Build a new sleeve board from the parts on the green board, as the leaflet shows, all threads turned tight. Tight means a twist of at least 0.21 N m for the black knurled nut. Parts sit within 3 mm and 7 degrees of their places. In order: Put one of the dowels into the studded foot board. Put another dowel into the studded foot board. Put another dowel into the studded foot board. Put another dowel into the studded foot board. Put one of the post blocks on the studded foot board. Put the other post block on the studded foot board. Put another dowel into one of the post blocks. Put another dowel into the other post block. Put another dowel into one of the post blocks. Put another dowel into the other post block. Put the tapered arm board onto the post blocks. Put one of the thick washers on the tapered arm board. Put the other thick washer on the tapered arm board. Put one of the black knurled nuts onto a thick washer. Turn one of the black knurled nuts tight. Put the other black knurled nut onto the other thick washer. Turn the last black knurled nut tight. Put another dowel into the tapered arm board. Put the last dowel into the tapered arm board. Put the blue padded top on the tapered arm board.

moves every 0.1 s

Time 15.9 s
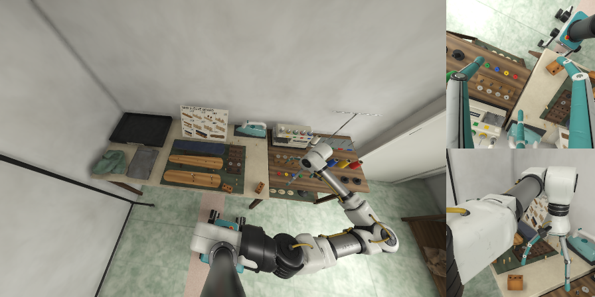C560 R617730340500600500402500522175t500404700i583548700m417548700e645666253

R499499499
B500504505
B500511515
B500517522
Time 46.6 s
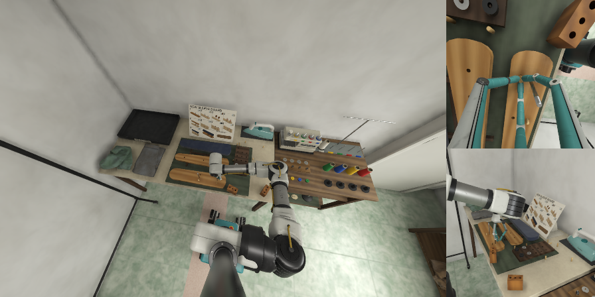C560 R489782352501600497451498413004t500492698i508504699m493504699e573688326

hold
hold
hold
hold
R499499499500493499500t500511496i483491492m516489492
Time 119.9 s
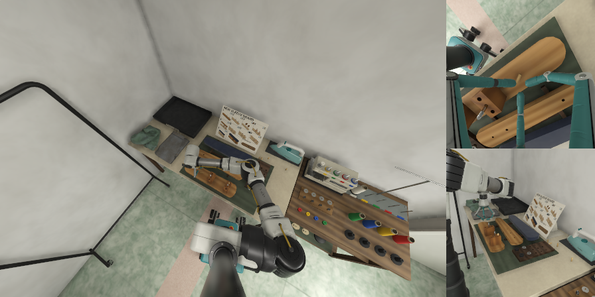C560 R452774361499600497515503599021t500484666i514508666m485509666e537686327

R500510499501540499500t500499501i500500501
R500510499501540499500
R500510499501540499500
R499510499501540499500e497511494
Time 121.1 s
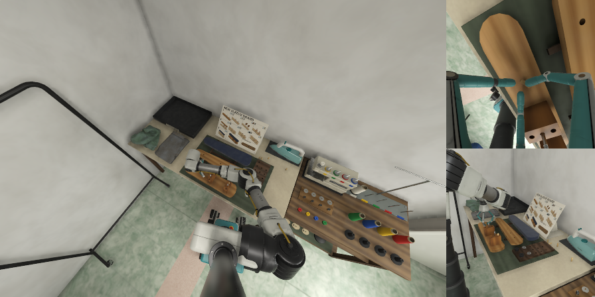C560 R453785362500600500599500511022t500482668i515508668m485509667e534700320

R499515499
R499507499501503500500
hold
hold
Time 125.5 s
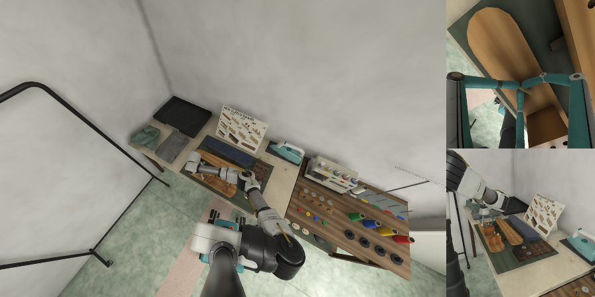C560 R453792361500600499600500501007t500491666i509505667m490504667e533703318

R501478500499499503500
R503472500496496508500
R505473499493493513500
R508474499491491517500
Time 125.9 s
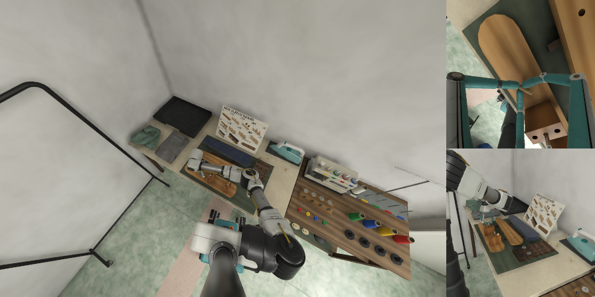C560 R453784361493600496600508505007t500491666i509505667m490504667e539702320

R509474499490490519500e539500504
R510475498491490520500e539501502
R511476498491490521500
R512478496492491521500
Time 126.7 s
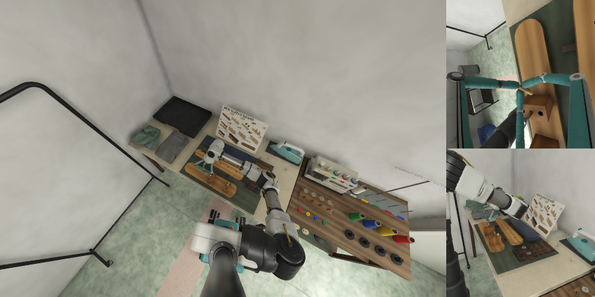C560 R458768357452583471582554520007t500491666i509505667m490504667e563706318

R517483493494492522500
R518485492495493522500
R519486491495493523500
R520489490496494523500
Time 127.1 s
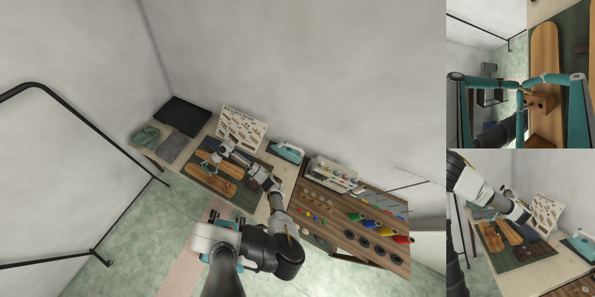C560 R463762355436566462563574522007t500491666i509505667m490504667e571711313

R520491490496494523500
R521498490496495521500
R519505490497496519500
R513515492498497513500
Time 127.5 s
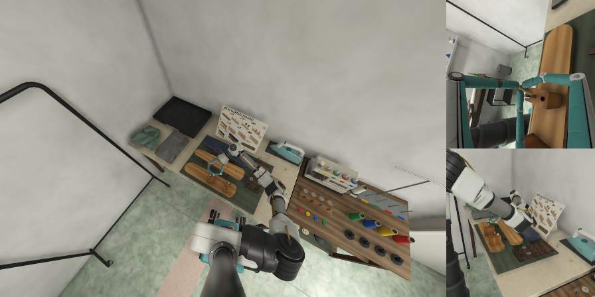C560 R470759351424547455542588522007t500491666i509505667m490504667e576716307

R506521495
R500517497
R498510498
hold
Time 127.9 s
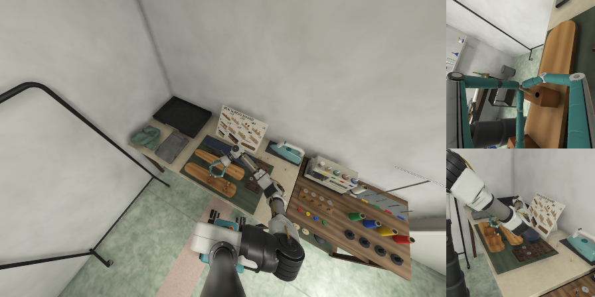C560 R471765350422541454535591521007t500491666i509505667m490504667e574719305

hold
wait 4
R498499500
hold
hold
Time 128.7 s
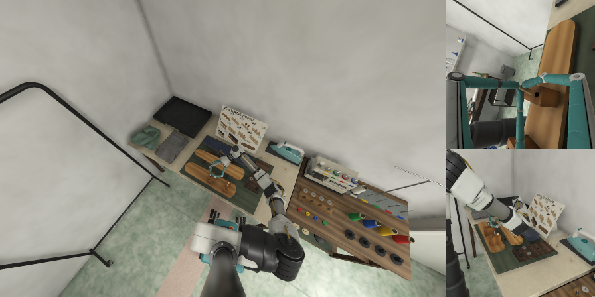C560 R471765350422542454536591521007t500491666i509505667m490504667e574719306

hold
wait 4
R500504498
R500508497499500500500
R500511497
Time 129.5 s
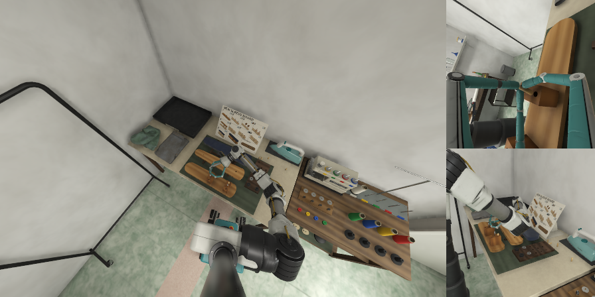C560 R471767350422541453536591521007t500491666i509505667m490504667e574719305

R499510498
R499507499
R499505500
hold
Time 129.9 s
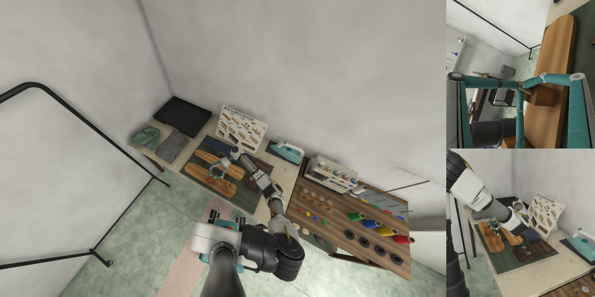C560 R471769350422541453536591520007t500491666i509505667m490504667e573720305

R499502500
R500500500
R501500500
R502500501501500499500
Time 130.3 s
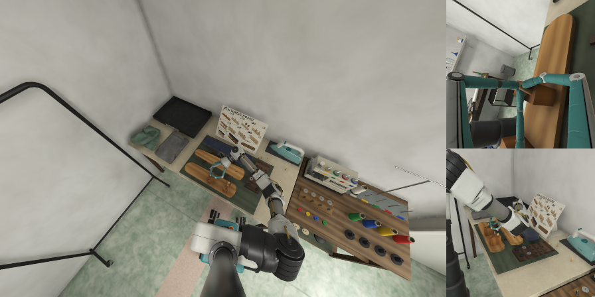C560 R472770350422541453536591520007t500491666i509504667m490504667e572720305

R502500501502500497500
R502500501503500495500e507494503
R502500501504500495500
R502501501503500495500i497499499
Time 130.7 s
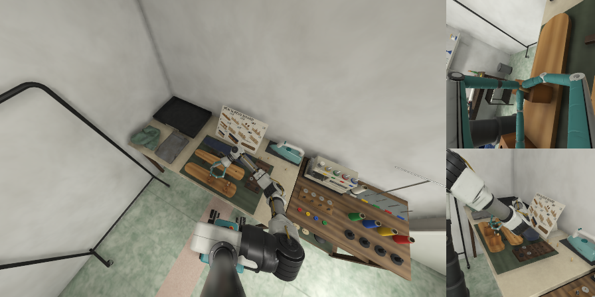C560 R473771351424546455540589524007t500491666i509504667m490504667e574719306

R502501501503500495500
hold
hold
hold
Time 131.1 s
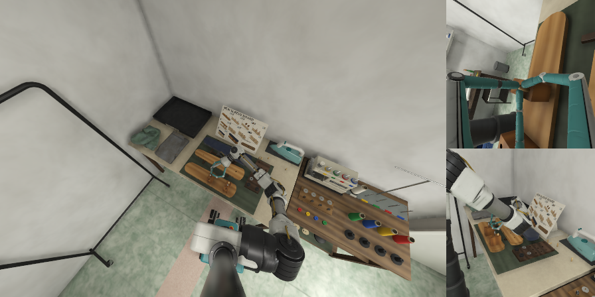C560 R473771351426550456543587525007t500491666i509503667m489504667e575718306

R500496500
R500492500
R500487499
R498484498
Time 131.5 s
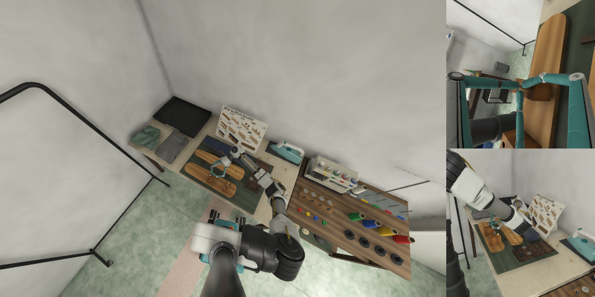C560 R474769351426550456543587525007t500491666i509504667m490504667e576717306

R495487496497500505500
R492492495495500509500
R492497496
R494498498497500505500
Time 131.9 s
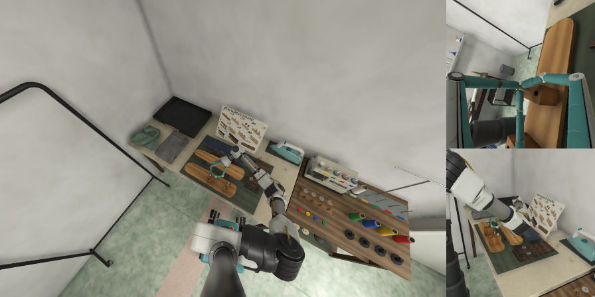C560 R472766350422542454537591522007t500491666i509504667m490504667e575718306

hold
hold
hold
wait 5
R499491499500501500500
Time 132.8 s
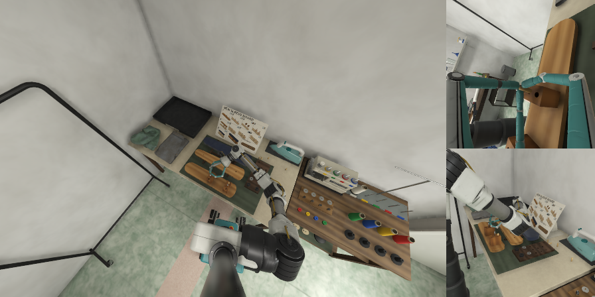C560 R471765350422541453535591521007t500491666i509504667m490504667e574719306

R499484499500502502500
R500483499498505505500
R500489498497508508500
R500494498496510510500
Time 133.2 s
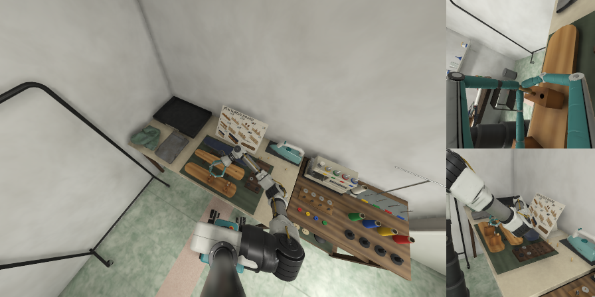C560 R471761350418537456532593518007t500491666i509504667m490504667e578720303

R500496499495511511500
R498497499495511512500
R498499500494510511500
R498506500496507508500
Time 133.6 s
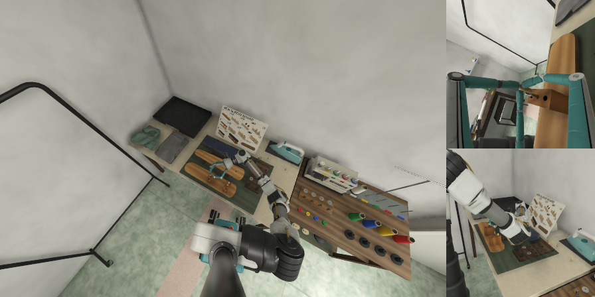C560 R471759351409523465522597509007t500491666i509504667m490504667e580726296

R498513500498504505500
R497513499
hold
hold
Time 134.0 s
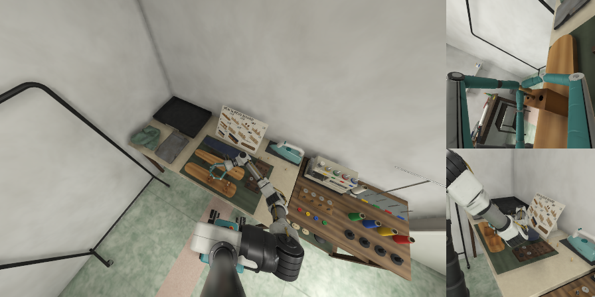C560 R470762351407518468517598506007t500491666i509504667m490504667e578728294

R499500499
hold
hold
hold
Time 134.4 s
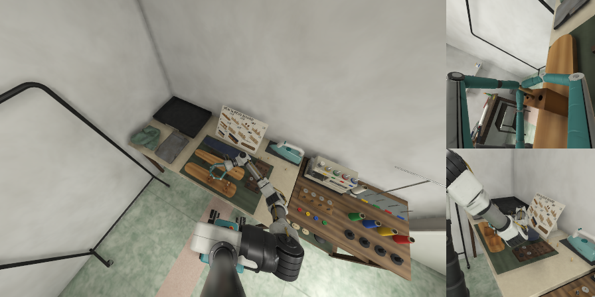C560 R470763351407519468518598506007t500491666i509504667m490504667e578728294

hold
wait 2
R503505501
R506510503499501500500
R506513503
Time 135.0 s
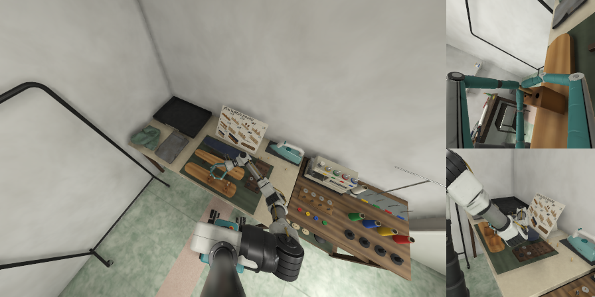C560 R471765352407518469518598506007t500491666i509504667m490504667e578728294

R503511501
R500508499500500500500
R498505499
R498503499
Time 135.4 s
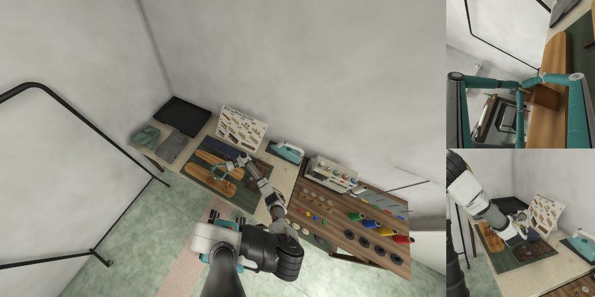C560 R472768352407518469517598505007t500491666i509504667m490504667e577728294

hold
R500501499
hold
R500500500501500498500
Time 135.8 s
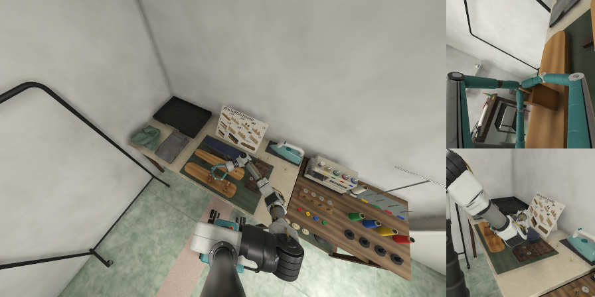C560 R472768352407518469517598505007t500491666i509504667m490504667e576728294

R500500500502500496500
R500500500502500495500
R500500500502500494500
R500500500502500494500
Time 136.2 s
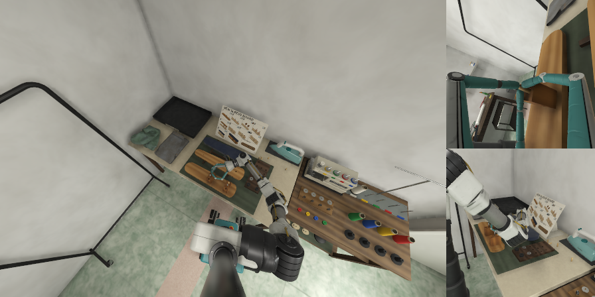C560 R472769352408524469523597507007t500491666i509504667m490504667e578728294

R500500500502500494500
hold
hold
hold
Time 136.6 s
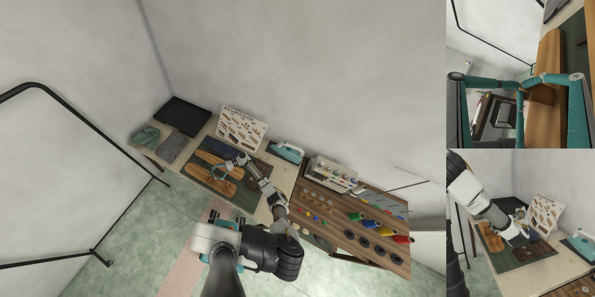C560 R473769352409528469527596509007t500491666i509504667m490504667e579727295

hold
hold
hold
R498501499504500488500
R497503498508499477500
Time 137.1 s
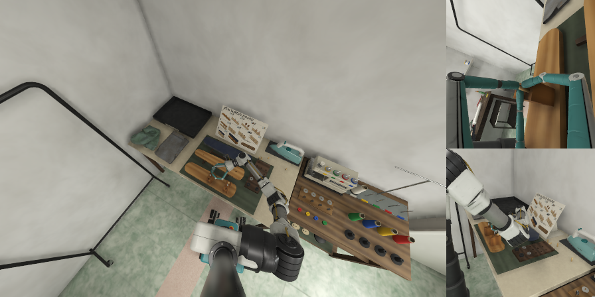C560 R473770352410531470529595509007t500491666i509504667m490504667e580727295

R497504498511499468500
R497505498511500465500
R497504499511500466500
R497504499511501469500
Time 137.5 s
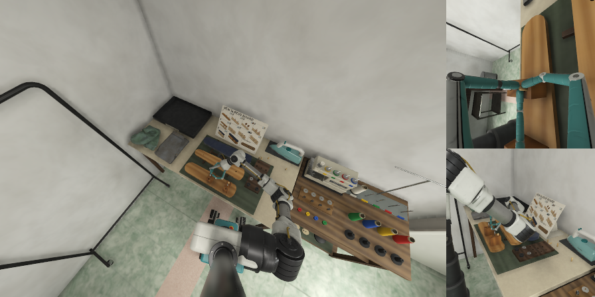C560 R473774352429565475562576521007t500491666i509504667m490504667e584720301

R498503499509501474500
R499503499507501479500e493485518
R499502500505500486500
hold
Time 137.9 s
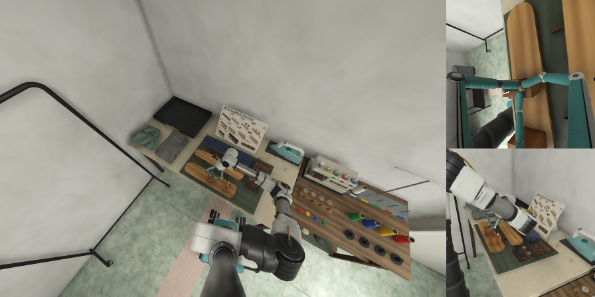C560 R474776353448584483579555526007t500491666i509503666m490503666e583714307

hold
Ri498501500m503502500
hold
hold
R499499499500500500500
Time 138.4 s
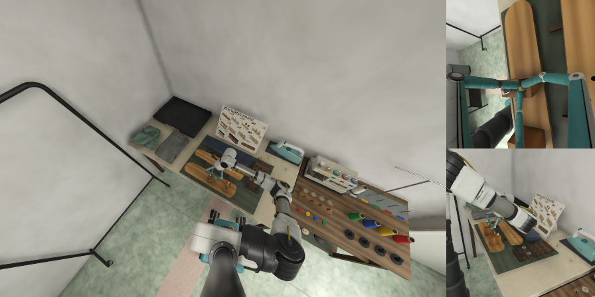C560 R475776353450585484581552527007t500491666i509503666m490503666e582714308

hold
hold
R499500500m503501499
hold
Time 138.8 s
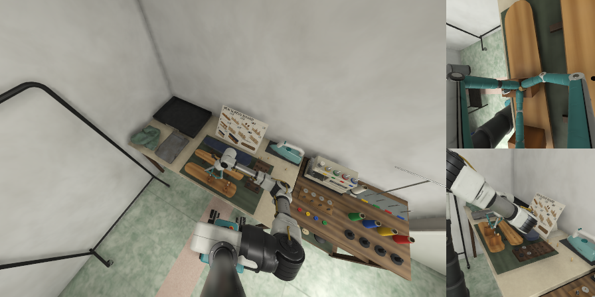C560 R475776353450585484581552527007t500491666i509503667m490504667e582714307

Rt500499500i498501499m502501499
Rt500496501i502503500m499503500
Rt500493501i505505501m496505501
Rt500493501i506505501m496505501
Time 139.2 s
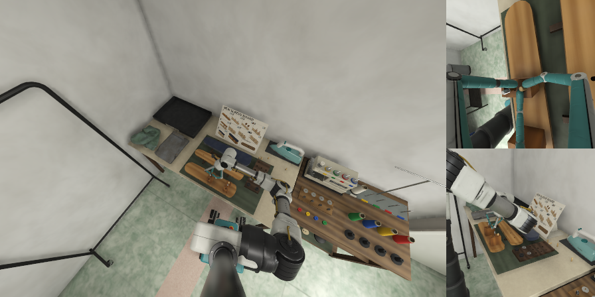C560 R474776353450585484581552527014t500485667i512506666m488505666e582714307

Ri506505502m495505502
Ri504504501m496505502
R499499498501500495500i503503501m496505502
R500497498503500488500
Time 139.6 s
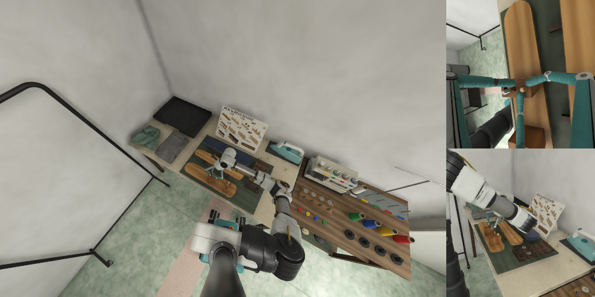C560 R475775353453587484582550528023t500482667i516509667m485508666e582713308

R500494498505500482500i501502501m496504502
R499490498507500479500i499500500m497503502
R499488499508500477500i498499500m500499500
R500487499508500477500i498498500m502498500
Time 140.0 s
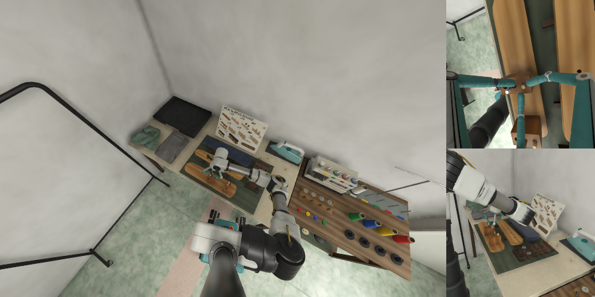C560 R476773353475596491591527531025t500482667i516510668m483511668e576709314

R501488500508500477500
R501488500508500477500m502498499
R501490500506500482500
hold
